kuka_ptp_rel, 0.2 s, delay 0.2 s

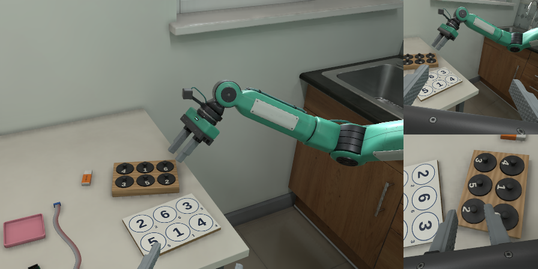R joints 45 33 -20 76 64 -74 148, 783 -321 903, 52 47 -71, 68 -74 0, 36. L joints 39 31 -15 95 -66 78 -57, 611 153 1065, 1 -99 -13, -100 0 -6, 110. Torso joints 598. Camera 526 523 1521, 19 -83 -53, -97 -24 3

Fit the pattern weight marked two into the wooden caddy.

R: PTP_REL {A1 -0.75, A2 2.14, A3 1.67, A4 2.62, A5 1.56, A6 -1.92, A7 0.80}
L: PTP_REL {A1 0.02, A2 -0.02, A3 -0.01, A4 -0.09, A5 0.00, A6 0.03, A7 -0.04}
